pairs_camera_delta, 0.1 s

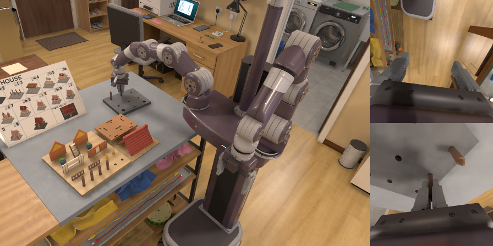R -385 -201 1700, -11 59 80, -99 -10 -6, 11. L 158 190 937, -12 77 62, 71 51 -49, 94. Base. Camera 1013, 11 -77 -63

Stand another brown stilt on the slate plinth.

R: position x=-1 y=+6 z=+4 grip=-11 | L: position x=+0 y=+0 z=+0 rotation rx=+0.0 ry=+0.0 rz=+0.0 | base forward=+0 left=+0 turn_left=+0.0
